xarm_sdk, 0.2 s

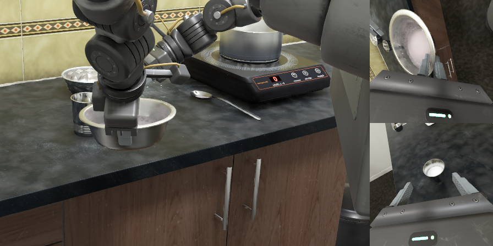R 543 -605 112, 74 42 -53, 46 -89 -5, 100. L 438 -244 150, 9 -54 -83, -14 82 -55, 12. Camera 217 661 531, 13 -92 -36, -99 -16 5
right.set_servo_cartesian([542.5, -605.1, 112.0, -174.2, -58.1, 22.5])
right.set_gripper_position(773)
left.set_servo_cartesian([438.3, -244.2, 150.4, -146.5, -0.2, -170.3])
left.set_gripper_position(94)

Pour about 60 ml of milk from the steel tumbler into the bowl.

right.set_servo_cartesian([549.1, -613.7, 108.7, -179.8, -59.7, 28.8])
left.set_servo_cartesian([438.1, -243.8, 151.2, -146.2, -0.2, -170.3])
left.set_gripper_position(1)
